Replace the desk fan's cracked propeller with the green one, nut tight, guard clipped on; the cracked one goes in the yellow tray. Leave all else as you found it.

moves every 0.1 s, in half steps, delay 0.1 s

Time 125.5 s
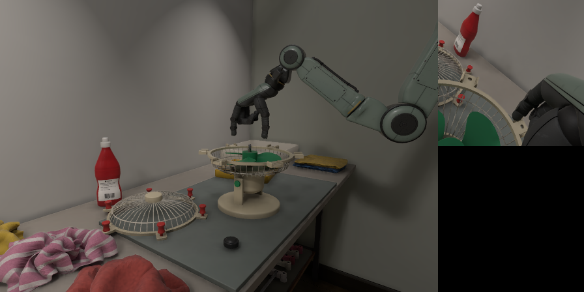C510 R523529468498600498415499553058t520504649i520611650m508553590r487548579e619518427

R510494604t500511500i500489500
R510498604502502500500t500510500i500489500
R510500604t500509500i500489500
R512510601502502500500t500508500i500489500
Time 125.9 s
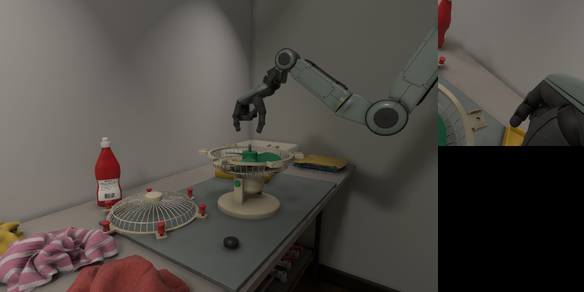C510 R526529491498600499415499553038t520518649i520598650m508553590r487548579e616515437

R512522599t500508500i500490500
R511534595502504500500t501509498i501489498m500500499r500500499
R509544592t500498500i499499500m501500500r500500501
R508554588t499499500i499499500
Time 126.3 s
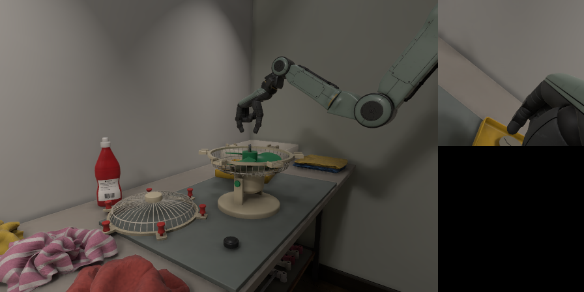C510 R528533513499600499416500555021t520528648i520585650m508553589r487548579e614510448

R507560584504502501500t500504500i500495500r500500501
R509566580t501522495i503479495m500500497r500500497
R508570576t500501500i500501500m499500500r499500500
R506574560502502502500r500500501
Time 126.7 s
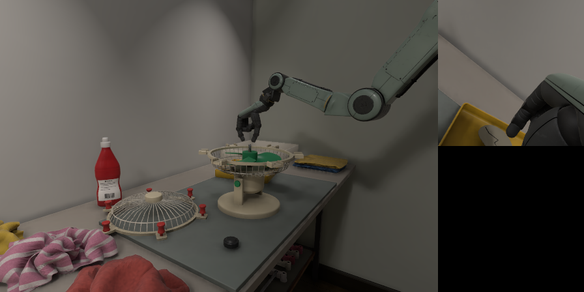C510 R530546532499600500417499556011t520534647i521576649m509553589r487548579e614506456

R503578534
R500570512t500495501
R498550502
R498528498
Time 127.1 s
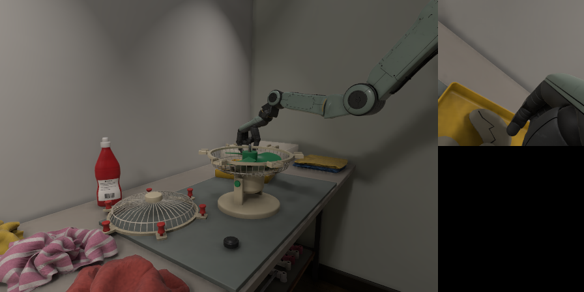C510 R531562541499600500417499556020t519529648i520584650m508553589r487548580e613503461

R500512498
hold
hold
hold
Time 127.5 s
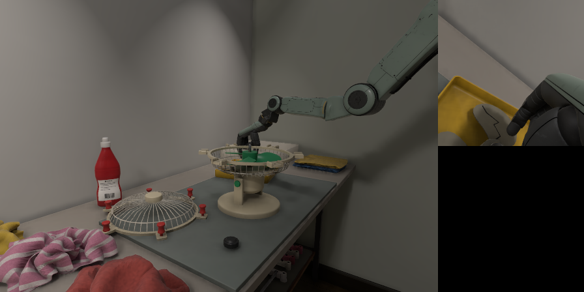C510 R531566541498600500417498556021t519528649i520584650m508553589r487548580e613503461

R500514498
R502530498502500498500
R502532498
R502522500
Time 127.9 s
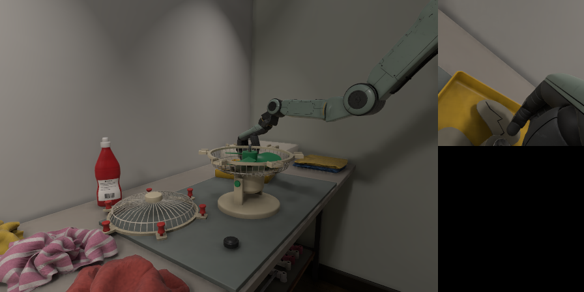C510 R531570541499600501417499556021t519528649i520584650m508553589r487548580e613503461

R502512500
hold
hold
Rt500503500i500499500
Rt500506500i500496500
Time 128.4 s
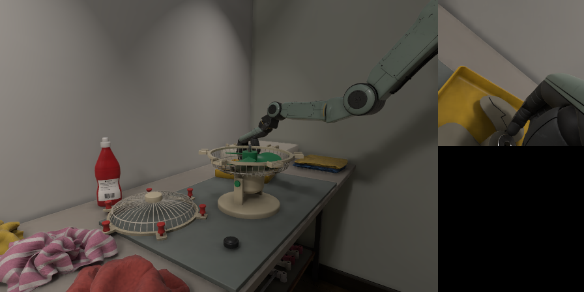C510 R531572541499600501417499556021t519528649i520584650m508553589r487548580e613503461

Rt500506500
Rt500505500i500496500
Rt500504500i500496500
Rt500504500i500496500
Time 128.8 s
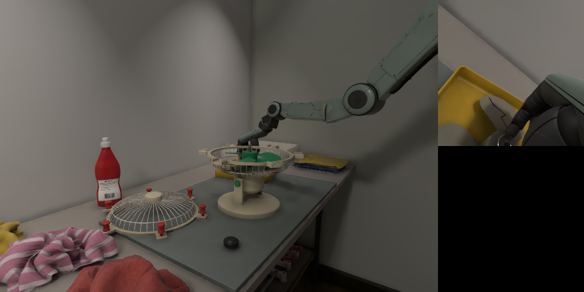C510 R531572541499600501417499556012t520535649i520580650m508553589r487548580e613503461

Rt500500499i500499500
Rt500504499i500496499r500500499
Rt501507498i501493498m500500497r500500496
Rt501510498i502491498m500500496
Ri501491498r500500496
